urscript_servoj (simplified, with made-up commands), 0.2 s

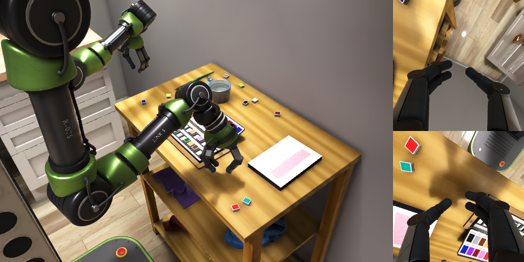R joints -9 -12 117 -36 -88 -117, 413 -231 43, 0 1 -100, -53 85 1, 25, tips 0 -22 145, 12 21 147, -12 20 146. L joints 12 12 94 -42 -108 -94, 501 381 67, 0 0 -100, -35 94 0, 25, tips 0 22 145, 12 -20 146, -12 -20 146. Torso joints 697. Base. Camera -32 -770 771, 43 63 -65, 79 -61 -6
right: servoj([-0.1600, -0.2121, 2.0492, -0.6276, -1.5321, -2.0424])
right: rq_move(205)
right: set_thumb([0.000, -0.022, 0.145])
right: set_index([0.012, 0.021, 0.147])
right: set_middle([-0.012, 0.020, 0.146])
left: servoj([0.2048, 0.2097, 1.6480, -0.7367, -1.8839, -1.6487])
left: rq_move(205)
left: set_thumb([0.000, 0.022, 0.145])
left: set_index([0.012, -0.020, 0.146])
left: set_middle([-0.012, -0.020, 0.146])
set_torso([0.697])
set_base([0.000, 0.000, 0.0000])

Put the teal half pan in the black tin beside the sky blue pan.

right: servoj([0.0341, -0.2189, 2.0453, -0.6215, -1.4867, -2.0779])
right: set_middle([-0.012, 0.020, 0.147])
